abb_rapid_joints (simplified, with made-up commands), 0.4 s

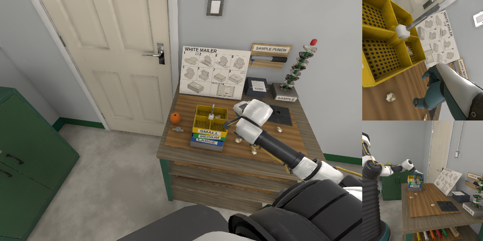R joints -15 53 116 11 -67 30, 396 -491 130, -3 -39 -92, 99 -15 4, 38, tips 15 10 125, 15 84 126, 6 43 74, -10 40 66, -21 39 59. Torso joints 445. Base. Head -24 49. Camera 62 -37 694, 60 -26 -76, -41 -91 0
MoveAbsJ [-15.0,53.2,115.7,11.5,-67.4,29.5], v10, fine, tool0;
g_MoveTo 38.3;
Set_thumb [14.9,10.3,124.7];
Set_index [15.1,84.0,125.7];
Set_middle [5.8,43.3,74.1];
Set_ring [-9.6,40.0,65.6];
Set_little [-21.3,39.2,59.2];
Set_torso [444.7];
Set_base [0.0,0.0,0.0];
Set_head [-24.0,48.9];

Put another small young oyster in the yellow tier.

MoveAbsJ [-20.4,45.9,114.1,5.6,-64.7,27.6], v200, fine, tool0;
g_MoveTo 38.4;
Set_thumb [15.0,10.1,124.7];
Set_index [15.1,84.2,125.7];
Set_middle [5.8,43.7,74.5];
Set_little [-21.0,40.1,58.6];
